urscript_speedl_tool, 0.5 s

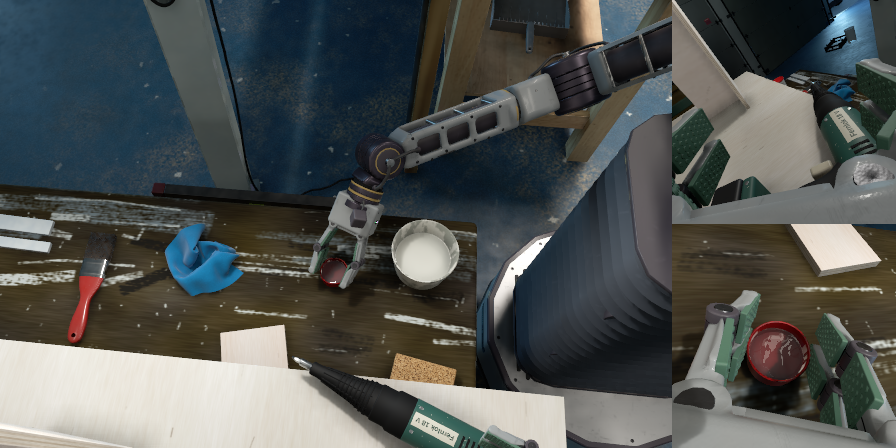R -37 1034 368, -38 57 -73, -89 0 46, 52. L 121 726 1, -85 7 52, 52 19 83, 112. Camera 1075, -3 91 41, 100 3 0

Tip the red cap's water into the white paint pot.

speedl(in_tool([0.095, -0.043, -0.115, 0.10, 0.00, -0.07]), a=5) # right
rq_move(141) # right
speedl(in_tool([0.000, 0.000, 0.000, 0.00, 0.00, 0.00]), a=5) # left
rq_move(0) # left
